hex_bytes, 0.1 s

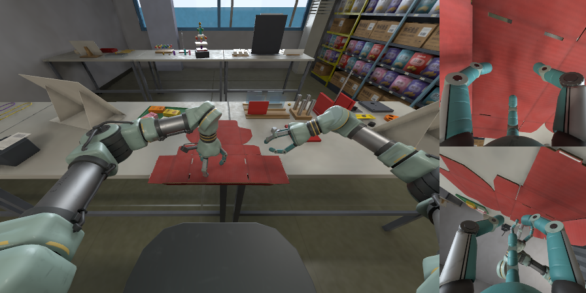R 214 414 468, -78 60 18, -23 -1 -97, 35, tips 0 -26 147, 22 13 147, -22 13 147. L -42 478 403, -1 100 2, -71 -2 70, 81, tips 0 48 147, 42 -24 147, -42 -24 146. Base. Head 0 42. Camera 507, 0 68 73, 100 0 0

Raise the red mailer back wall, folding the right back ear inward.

82877481A7F87F8824BF880080080080080080080080080081D8018018148067856DD800800800800800800800800800800800800800800
